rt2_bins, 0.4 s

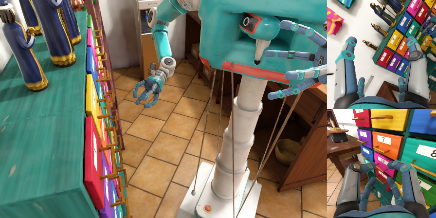R 289 -357 49, 98 -2 -17, -13 -71 -69, 39, tips 0 -26 123, 27 0 123, 0 26 123, -26 0 123. L 370 61 346, 34 -94 -7, -93 -32 -20, 126, tips 0 73 123, 73 0 123, 0 -73 123, -73 0 123. Camera 832 52 572, -66 -38 -65, -48 88 -3

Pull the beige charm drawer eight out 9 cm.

0 124 107 120 127 122 72 175 128 128 128 128 128 128 128 128 128 128 128 128 128 128 128 128 128 128 0 128 128 128 128 128 128 128 128 128 128 128 128
